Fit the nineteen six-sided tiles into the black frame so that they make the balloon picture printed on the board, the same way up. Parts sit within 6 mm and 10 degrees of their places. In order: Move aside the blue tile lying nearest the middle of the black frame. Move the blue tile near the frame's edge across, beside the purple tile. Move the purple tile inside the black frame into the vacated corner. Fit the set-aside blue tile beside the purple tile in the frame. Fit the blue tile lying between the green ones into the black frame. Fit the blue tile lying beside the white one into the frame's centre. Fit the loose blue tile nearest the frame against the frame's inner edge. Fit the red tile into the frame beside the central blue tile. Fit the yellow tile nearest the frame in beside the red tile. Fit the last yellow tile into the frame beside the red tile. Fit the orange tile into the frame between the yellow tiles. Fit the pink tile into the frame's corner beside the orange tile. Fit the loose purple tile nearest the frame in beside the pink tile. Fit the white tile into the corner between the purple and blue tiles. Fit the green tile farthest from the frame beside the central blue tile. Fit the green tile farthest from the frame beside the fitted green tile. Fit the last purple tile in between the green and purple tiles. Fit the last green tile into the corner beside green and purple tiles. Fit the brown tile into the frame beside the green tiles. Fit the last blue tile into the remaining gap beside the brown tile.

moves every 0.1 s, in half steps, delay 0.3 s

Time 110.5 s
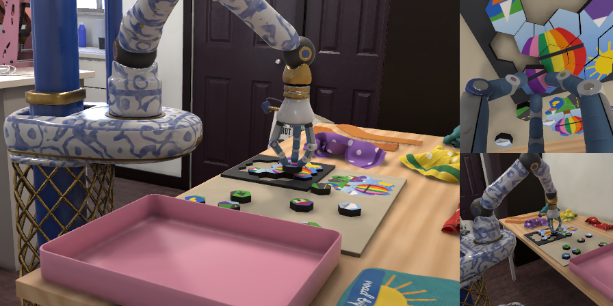C514 R541574553500600500598500521027t500479645i518510646m481510645e477464539

R498500499t500516492i479488487m521488488
hold
hold
R501500502
R501504502
R499508502500502500500
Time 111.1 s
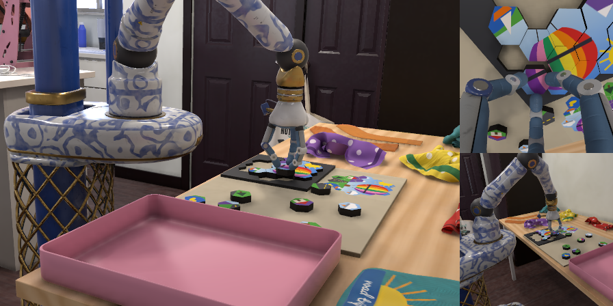C514 R538575551500600500600500506027t500479645i518510646m481510646e475462540

R500510500
R501510504
R502508507
R500508506
R501510502
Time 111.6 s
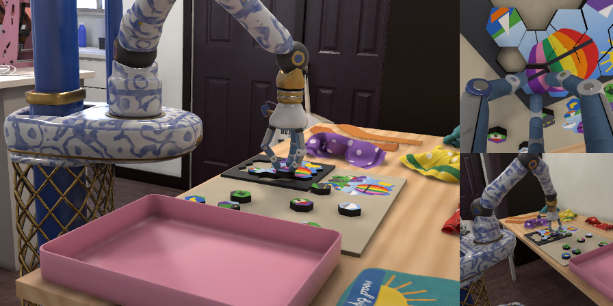C514 R538576552500600500600500506027t500479645i518510646m481510646e476463540

R501508498
R501506498
hold
hold
hold
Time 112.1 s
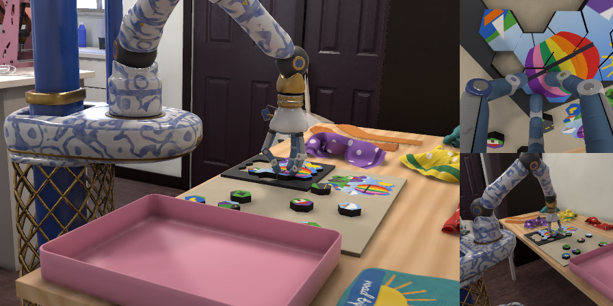C514 R539579553500600500600500506027t500479645i518510646m481510646e477464540

Rt500514493i481489489m518490489
Rt500504497i492496495m508496495
Rt500492500i505503500m495504500
Rt500489501i510506501m490506501
Rt500487502i512508502m488508502
Rt500494501i508505501m492504501
Ri503502500
hold
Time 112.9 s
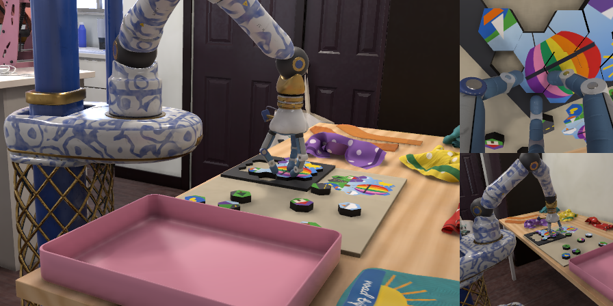C514 R539579553500600500600500506041t500470646i524513646m476514646e478464540

R500496500m501500500
R500490500
R504482495500496500500
R509474484500492500500
R520472460500480500500
R537478427498462499500
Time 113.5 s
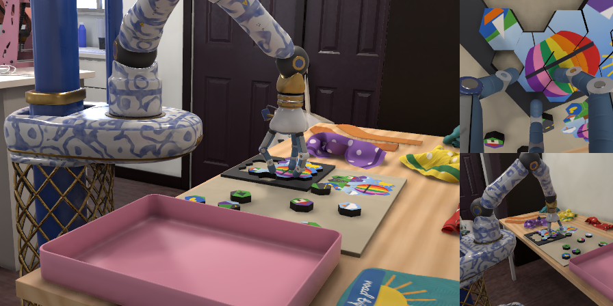C514 R539578553500600500600500506051t500466646i529517646m471517646e477464540

R551486400498448499500
R559496386498442499500
R562504378498438499500
R565512375498434499500
R561516380496438499500
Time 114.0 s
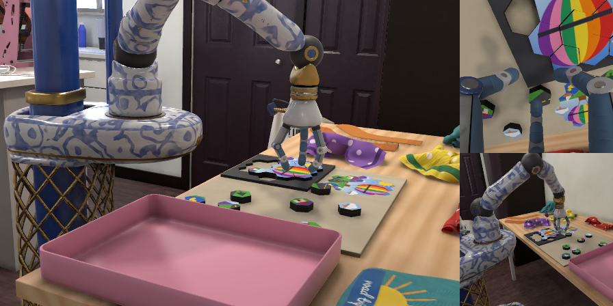C514 R546573538500600500595500531051t500466646i529517646m472517646e475470534

R555518393496444499500
R542518418496458499500
R526516451497474497500
R513508477497488497500
hold
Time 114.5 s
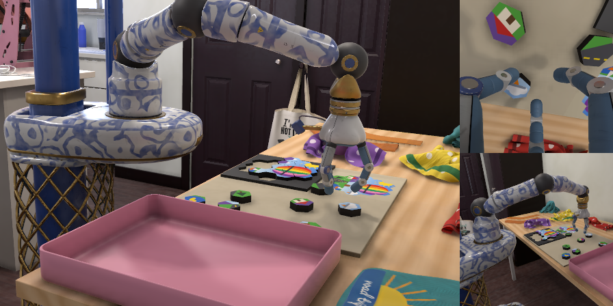C514 R562575507499600501564500577051t500466646i529517646m472517646e486494529

hold
R502500501
hold
R500504500t500504500i496498500m503498500
R500510500500498500500
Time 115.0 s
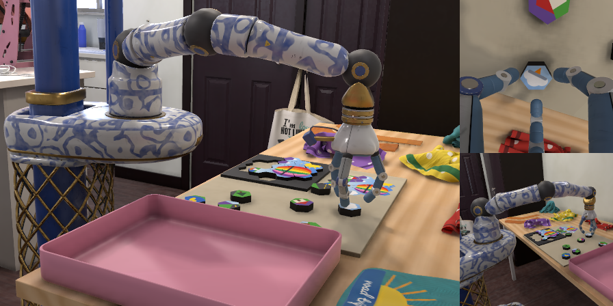C514 R566578501500600500554500584051t500466646i529517646m472517646e491500530

R500516500t500504500i496498500m504498500
R500516500t500504500i496498500m504498500
R500512500t500504500i496497500m503498500
R500506500t500504500i496497500m503498500
Rt500499500i501500500m503498500
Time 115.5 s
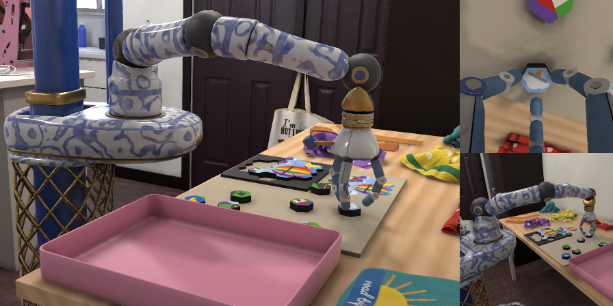C514 R566580501500600500553500585042t500471646i525515646m475515646e491501530

Rt500499500i501500500m503498500
Rm504498500
Rt500506498i492496497m505497498
Rt500507498i491495497m505497498
hold
R500498500i494496498
R500492500t500503499i495497498m505497498
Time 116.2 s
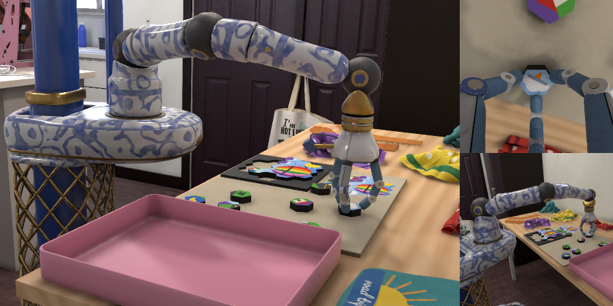C514 R566581501500600500553500585038t500472647i524514647m479512647e492502530

R498478501t500503500i494497498m506497498
R497466503t500504499i493496497m507497497
R487464517t500505498i492496497m507496497
R472470540500498500500t500506497i491495496m508495496
R452480567500496500500t500507497i490495496m509495496e442430486
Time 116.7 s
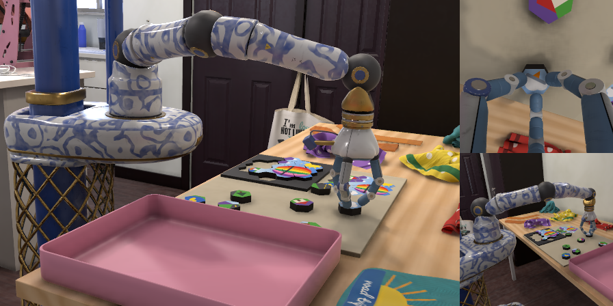C514 R566580501500600500553500585028t500478645i519511645m482510645e491500530

R435490590500494500500t500508497i489494495m511494495
R423498603501494502500t500509496i488493494m512494494
R420500606501494502500t500510496i487493494m513493494
R420504606503494503500i486492493m514492493
R421506609504494501500t500512495i485492492m515492492
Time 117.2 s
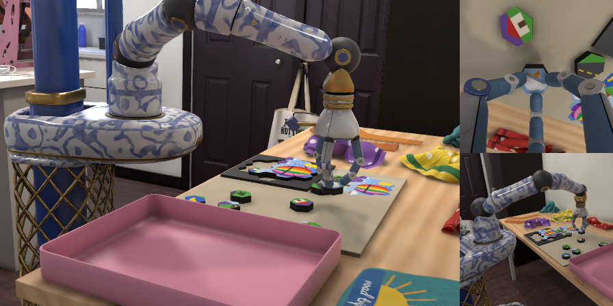C514 R556572514501600499551500586027t500477645i519510645m482510645e479485527

R425508603502494501500i484491491m516491491
R430508592502494501500t500513494i483491491m517491490
R447508570t500514494i482490490m518490490
R469508543503498503500t500515493i481489489m519490489
R486504521t500516492i480489488m520489488
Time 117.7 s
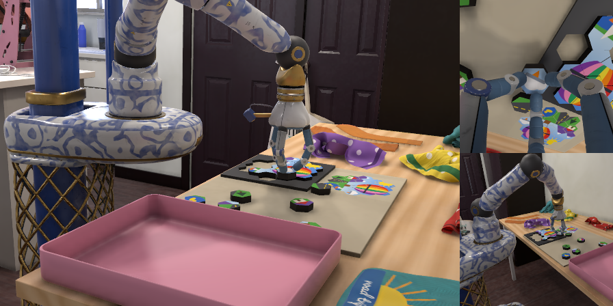C514 R537573539501600499547501588027t500477645i519510645m482510645e466470530

R496502507502498501500
Rt500517492i478488487m521488487
Rt500518491i477487486m522487486
Rt500519491i476487485m523487485
R500500500t500520490i475486484m524486484
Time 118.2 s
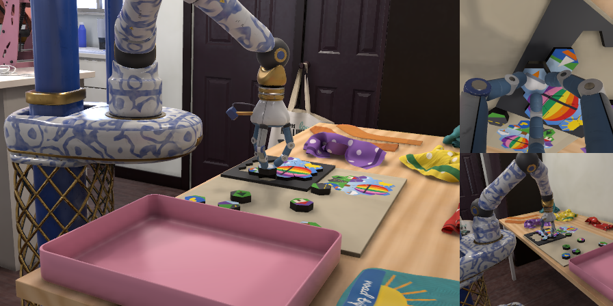C514 R528575552500600500545500590027t500477645i519510645m482510645e463466532

R500502500500502500500m525486483
R501506502t500521489i474485482m526485482
R499510502t500522488i473485481m527485481
R501512502t500523488i472484481m528484480
R503510503
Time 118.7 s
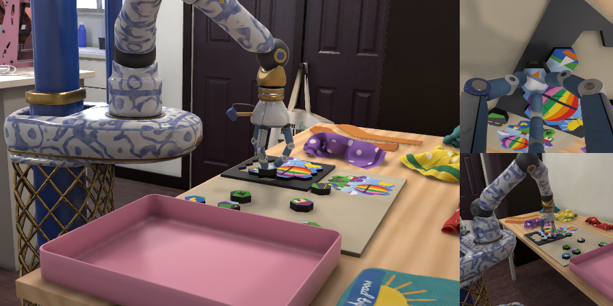C514 R528575552500600500545500589027t500477645i519510645m482510645e463466532

R505508505e511500505
R503508503
R500508500
R499506498
R498504499
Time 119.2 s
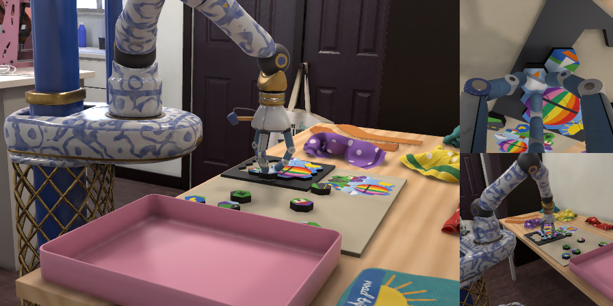C514 R528578553500600500545500589027t500477645i519510645m482510645e466467532

hold
R500500500
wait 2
Rt500520490i475486483m525486483
Rt500509496i488493493m512493493
Rt500495500i504503500m495503500
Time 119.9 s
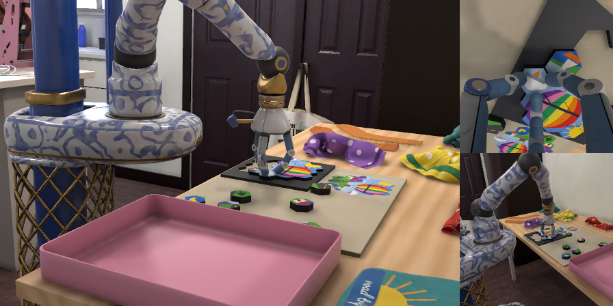C514 R528579553500600500545500589027t500477645i519510645m482510645e466467532

Rt500490501i510506501m489507501
Rt500488502i512507502m487508502
Rt500492502i509505502m491505502
Rt500498501i503502501
hold
R500496500
R500490500
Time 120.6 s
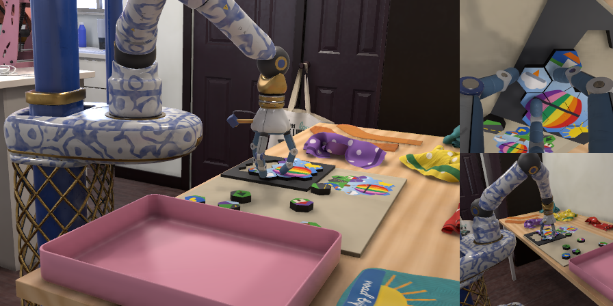C514 R528579553500600500545500589051t500466647i529516647m471517647e466467532

R500482494500502500500
R503474482500506500500
R506472456500512500500
R514476423500520500500
R517486397500526500500
R519494381500530500500
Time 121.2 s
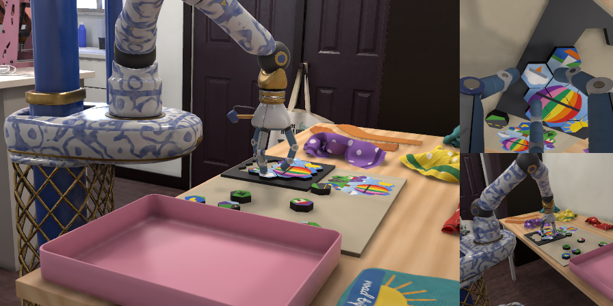C514 R528576551500600500547500588051t500467647i529517647m471517647e464466532

R519498374500532500500
R519500374498534499500
R519500372498534499500
R519502372498534499500
R521506373498532499500
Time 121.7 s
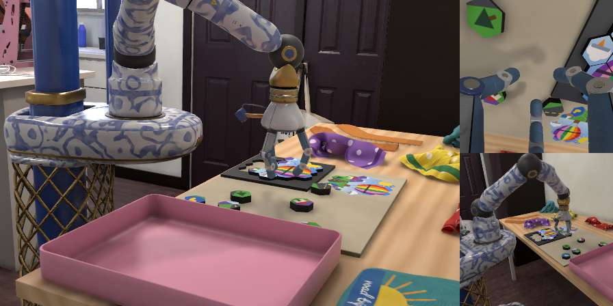C514 R533572524500600501566499575051t500467647i529517647m471517647e460472527

R521512373498532499500
R520516379498532499500
R516520390496530501500
R513518416496522501500
R510514451496512499500
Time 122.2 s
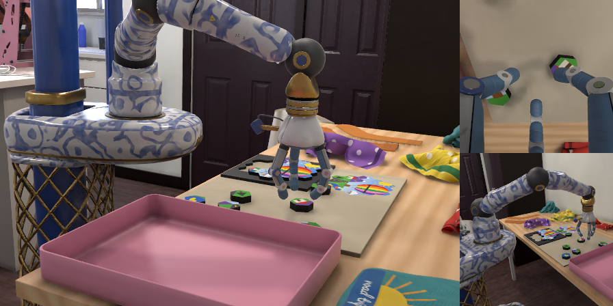C514 R538573490500600502586499551051t500467647i529517647m471517647e467487522

R505508476496506499500
hold
hold
R502500501500500500500
hold
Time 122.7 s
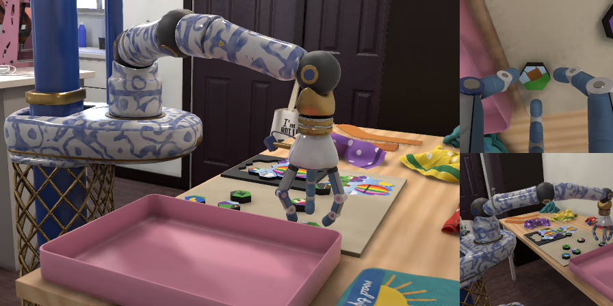C514 R541577472500600501593500536051t500467647i529517647m471517647e478501522

hold
hold
R498506499t500507500i495497500m505497500
R498514499
R500518500t500507500i495497500m505497500
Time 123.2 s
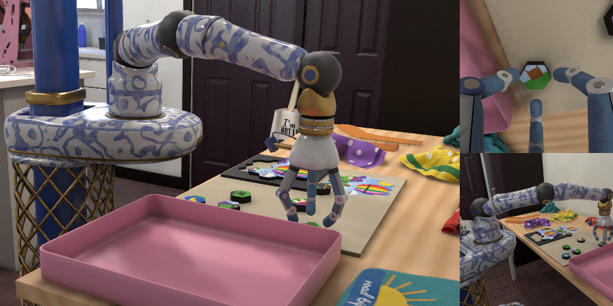C514 R541577472500600500593500536051t500467647i529517647m471517647e479501523

R500516500t500507500i495497500m505497500
R500508500t500506500i495497500m505497500
Rt500501499i499500499m505497499
Rt500507497i493495497m507496497
Rt500508496i491494496m508496496
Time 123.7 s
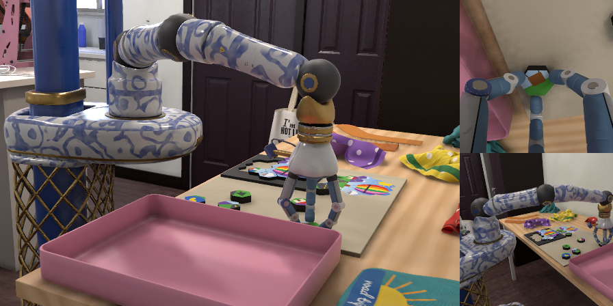C514 R541581472500600500593500536036t500476648i523514647m477513647e479503522

Rt500508497i492495497m506497497
Rm505497498
Rt500504499i493496497m507497497
Rt500505499i492495497m508496497
R500496500t500506498i491495496m509495496
R500486500i489494496m510495496
R499472502500498500500t500507497i488494495m511494495
R498464508500494500500t500509496i488493494m512493494
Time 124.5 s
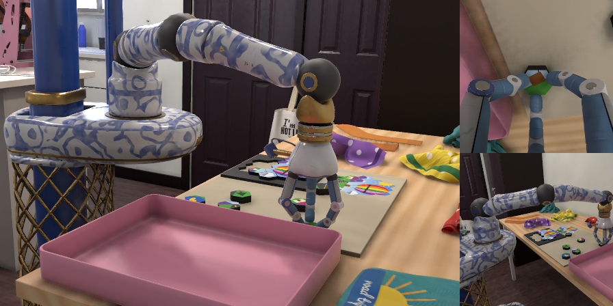C514 R541580472500600500593500536027t500481645i520512646m481511646e479503522

R495468526500480500500i487492494m513493494e477456500
R493476546500462500500t500510495i486492493m514492493
R490486572500442500500t500511495i485491492m515491492
R488494588500428500500t500512494i484491491m516491491
R485498596500422500500t500513494i483490491m517490491
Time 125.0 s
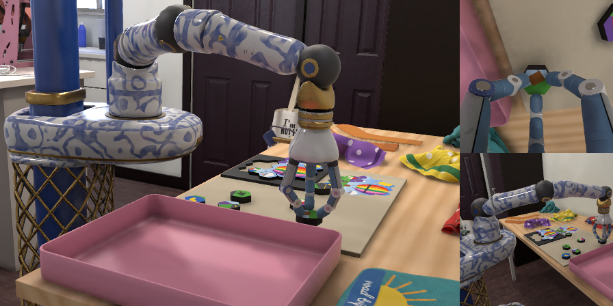C514 R540574474500600500591500542027t500481646i520511646m481511646e476497522

R484498599500420500500t500514493i482489490m518490490
R486498600500420500500t500515493i481489489m519489489
R487498598502420501500t500515492i480488488m520489488
R487500598501420502500t500516492i479488488m521488488
R485500598501418502500t500517491i478487487m522487487
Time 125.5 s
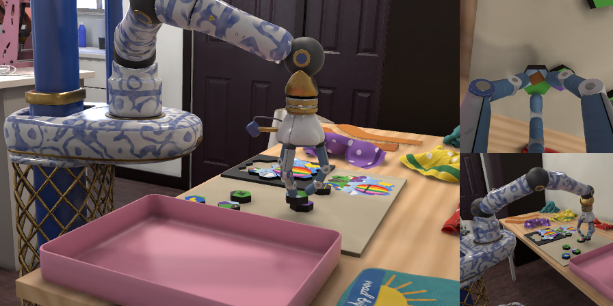C514 R537573497500600499548501588027t500481646i520511646m481511646e463484522

R485500598502418501500t500518491i477487486m523487486
R485500598502420501500t500519490i476486485m524486485e492484506
R487500598500420500500i475485484m525486484e498486506
R489500599500420500500t500520489i474485483
R485500598502420501500t500521489i473484483m527485483
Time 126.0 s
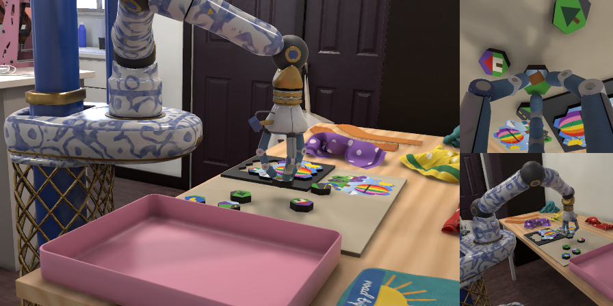C514 R533572523500600500475500597027t500481646i520511646m481511646e457479523

R485502598502420501500t500522488i472484482m527484482
R485504598502420501500i471483481m528484481
R485506598502422501500t500523487i470483480m529483480
R487508590500428500500
R489508576500438500500
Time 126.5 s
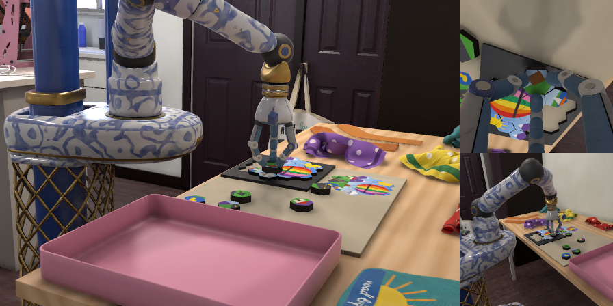C514 R529573549500600499416501554027t500481646i520511646m481511646e459476524

R492508550502458501500
R497506526502478501500
Rt500518490i476486485m524486485
R499500502t500516492i478487488m521488488
hold
